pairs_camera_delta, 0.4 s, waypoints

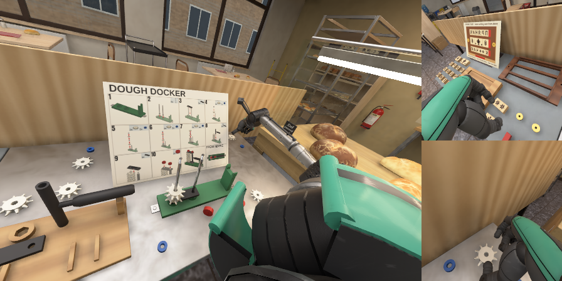R 131 -50 831, -58 53 62, 51 -36 78, 30, tips 16 16 107, 16 78 108, 6 43 74, -10 40 66, -21 40 59. L -489 45 -15, -22 64 74, 97 23 9, 17, tips 15 -25 124, 15 -70 126, 6 -43 74, -10 -40 66, -21 -39 59. Base. Head -59 25. Camera 426, 24 -81 -54

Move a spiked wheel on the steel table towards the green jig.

R: position x=-14 y=+29 z=+29 rotation rx=+0.4 ry=+0.1 rz=+0.3 grip=+1 index index_x=+0 index_y=+0 index_z=+0 middle middle_x=+0 middle_y=+0 middle_z=-1 ring ring_x=+0 ring_y=+1 ring_z=+0 little little_x=-1 little_y=+0 little_z=-1 | L: position x=+0 y=+0 z=-1 grip=-1 thumb thumb_x=+0 thumb_y=+1 thumb_z=+0 index index_x=+0 index_y=+0 index_z=+0 middle middle_x=+0 middle_y=+0 middle_z=+0 ring ring_x=+0 ring_y=+0 ring_z=-1 little little_x=+0 little_y=+0 little_z=+0 | base forward=+0 left=+0 turn_left=+0.0
